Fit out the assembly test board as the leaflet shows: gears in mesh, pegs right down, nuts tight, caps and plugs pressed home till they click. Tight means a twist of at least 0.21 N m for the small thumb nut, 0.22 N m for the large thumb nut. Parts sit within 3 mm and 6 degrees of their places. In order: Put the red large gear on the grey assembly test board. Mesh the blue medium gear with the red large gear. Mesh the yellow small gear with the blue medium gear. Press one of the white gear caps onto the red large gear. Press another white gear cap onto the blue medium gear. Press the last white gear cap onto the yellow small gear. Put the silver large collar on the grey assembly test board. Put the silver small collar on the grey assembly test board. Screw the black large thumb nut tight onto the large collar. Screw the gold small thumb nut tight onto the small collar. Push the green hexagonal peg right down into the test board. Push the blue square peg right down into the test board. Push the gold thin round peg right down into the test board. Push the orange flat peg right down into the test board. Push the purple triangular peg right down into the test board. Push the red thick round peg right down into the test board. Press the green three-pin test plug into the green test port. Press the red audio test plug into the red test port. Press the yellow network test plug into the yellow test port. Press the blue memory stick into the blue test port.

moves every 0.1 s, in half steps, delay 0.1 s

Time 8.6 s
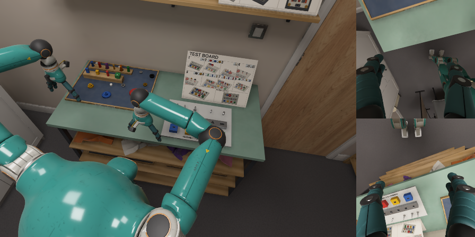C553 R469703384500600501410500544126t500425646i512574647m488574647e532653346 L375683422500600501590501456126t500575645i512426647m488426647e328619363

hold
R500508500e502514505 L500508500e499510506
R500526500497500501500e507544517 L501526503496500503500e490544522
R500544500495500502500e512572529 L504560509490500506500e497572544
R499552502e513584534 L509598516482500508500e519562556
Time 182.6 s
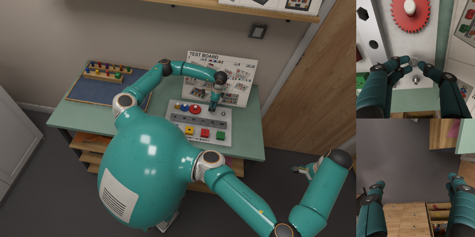C553 R628703324500600500518500598126t500425646i512574647m488574647e576660273 L560740456501600503527497596013t500513645i512480646m488486646e488686476

hold
L500502500
hold
hold
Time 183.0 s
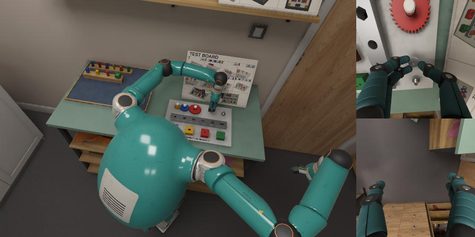C553 R628703324500600500518500598126t500425646i512574647m488574647e576660273 L560740456501600504527496596013t500513645i512480646m488486646e488686476

hold
L502504501
L504506502
L504508500497500501500
L503510499
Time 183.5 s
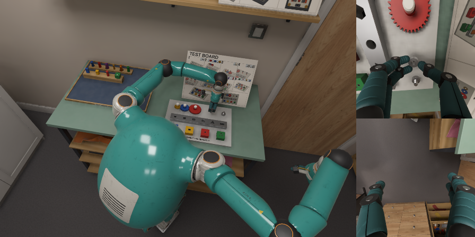C553 R628703324500600500518500598126t500425646i512574647m488574647e576660273 L561741456501600503527496596013t500513645i512480646m488486646e488687476

L502512501
L500514500
L500520500499502502500
L500524500
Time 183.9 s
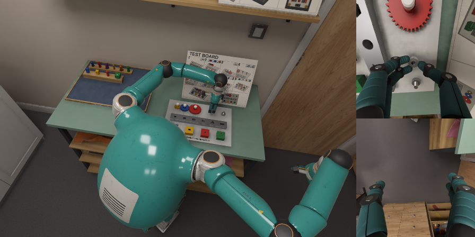C553 R628703324500600500518500598126t500425646i512574647m488574647e576660273 L561744456501600502527498596013t500513645i512480646m488486646e489688476

L500524500499500502500
L499522502499500502500
L500514500499500502500
L500504500
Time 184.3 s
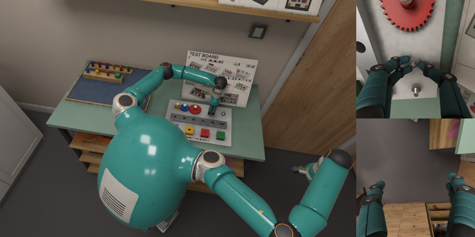C553 R628703324500600500518500598126t500425646i512574647m488574647e576660273 L561749457499600502528499596013t500513645i512480646m488486646e489691475

L500502500
L500500500
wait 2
Lt500498500i500503500m500501500
Lt500499500i500501500m500501500
Lt500502500i500498500m500498500
Lt500503500i500497500m500497500
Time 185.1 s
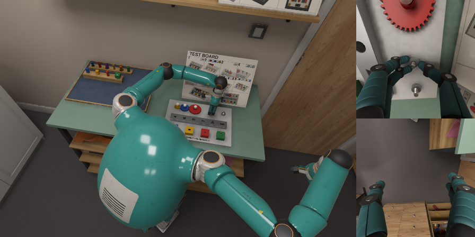C553 R628703324500600500518500598126t500425646i512574647m488574647e576660273 L561749457499600501528499596014t500514645i512480647m488486646e489691475

Lt500504500i500496500m500496500
Lt500511500i500492500m500491500
Lt500519500i500485500m500487501
Lt500519499i500484499m500489500
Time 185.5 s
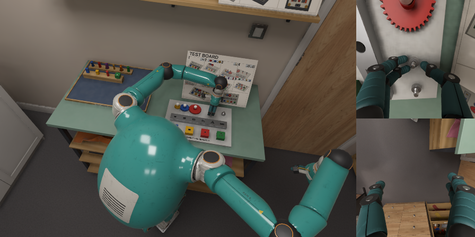C553 R628703324500600500518500598126t500425646i512574647m488574647e576660273 L561749457499600501528499596027t500521645i512474647m488479646e489691475

Li500486499m500493500
Lt500501500i500493500
L500490500t500496501i500504501
L500472500i500509501m500497501
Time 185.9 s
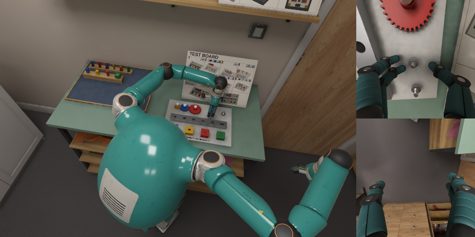C553 R628703324500600500518500598126t500425646i512574647m488574647e576660273 L561748457499600501528499596052t500535645i512460646m488471646e489691475

L490450501i500509500m500499500
L469432506i500506500
L440434515
L410452524
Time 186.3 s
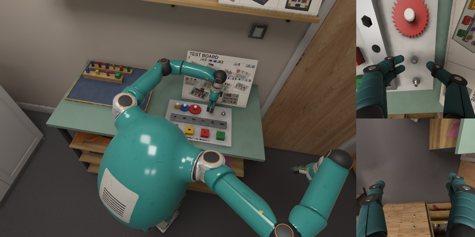C553 R628703324500600500518500598126t500425646i512574647m488574647e576660273 L556736457499600502528499596045t500531646i512469647m488470646e487686477

L390472531
L383484539
L385492544
L389498549497500501500e379490521
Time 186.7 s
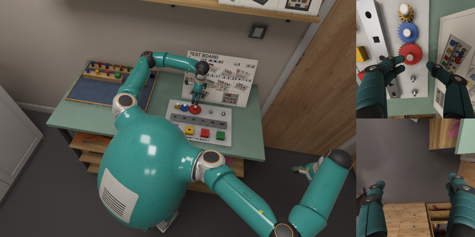C553 R628703324500600500518500598126t500425646i512574647m488574647e576660273 L532731465500600502528498596044t500531646i512470647m488470646e465682486

L391500557e378490511
L396502562e379488500
L398502565
L404500571500500500500
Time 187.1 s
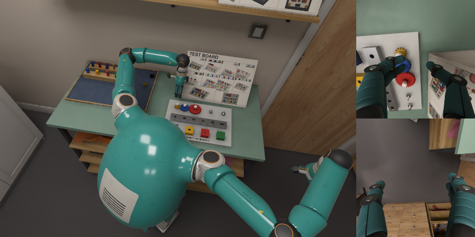C553 R628703324500600500518500598126t500425646i512574647m488574647e576659273 L508731477500600501528499596044t500531646i512470647m488470646e438680489

L407502579
L413500585
L416500591
L422502594500500500500
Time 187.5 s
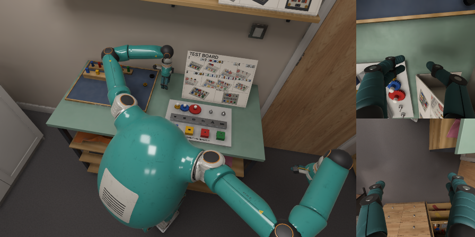C553 R628703324500600500518500598126t500425646i512574647m488574647e576659273 L488731495500600501528499596044t500531646i512470647m488470646e416677483

L429504596
L433508602
L441516600
L447524597
